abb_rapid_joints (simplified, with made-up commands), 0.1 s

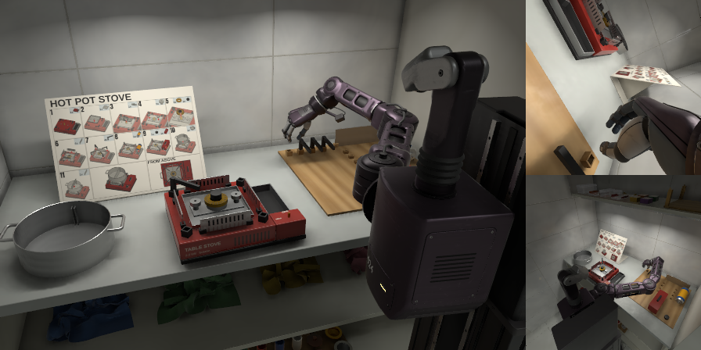R joints 92 125 -82 64 121 -70 -88, 125 -702 96, 15 -35 -92, 97 25 6, 21, tips 12 23 105, 20 56 105, 5 56 105, -9 34 55, -18 33 50. Torso joints 538. Base. Camera 407 556 643, -13 -87 -47, -99 14 1
MoveAbsJ [91.9,125.4,-82.1,63.6,121.2,-70.0,-88.0], v10, fine, tool0;
g_MoveTo 20.6;
Set_thumb [12.4,22.8,104.6];
Set_index [20.1,56.4,105.1];
Set_middle [5.0,55.7,105.0];
Set_ring [-8.8,33.7,55.0];
Set_little [-18.2,32.5,49.6];
Set_torso [537.6];
Set_base [0.0,0.0,0.0];

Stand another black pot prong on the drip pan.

MoveAbsJ [92.3,124.5,-81.9,55.4,121.4,-71.3,-92.2], v400, fine, tool0;
Set_thumb [12.5,22.8,104.5];
Set_ring [-8.8,33.7,54.6];
Set_little [-17.6,32.6,48.8];
